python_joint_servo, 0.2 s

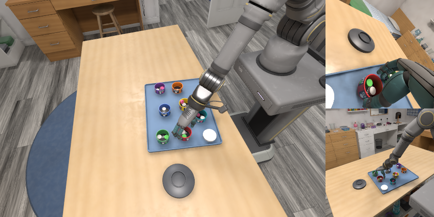R joints -18 36 -2 118 -27 -12 22, 479 159 48, 0 0 -100, 92 39 0, 59, tips 13 3 105, 20 75 106, 5 74 105. Torso joints 551. Base. Camera 597 437 606, -8 -58 -81, -97 23 -6
arm.servo_j([-0.310, 0.624, -0.031, 2.058, -0.476, -0.203, 0.389])
arm.gripper.move(0.059)
arm.move_thumb(0.013, 0.003, 0.105)
arm.move_index(0.020, 0.075, 0.106)
arm.move_middle(0.005, 0.074, 0.105)
torso.move(0.551)
base.move(0.000, 0.000, 0.000)

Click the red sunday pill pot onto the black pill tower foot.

arm.servo_j([-0.340, 0.674, -0.061, 2.043, -0.451, -0.240, 0.377])
arm.gripper.move(0.052)
arm.move_thumb(0.013, 0.005, 0.105)
arm.move_index(0.020, 0.071, 0.106)
arm.move_middle(0.005, 0.069, 0.105)
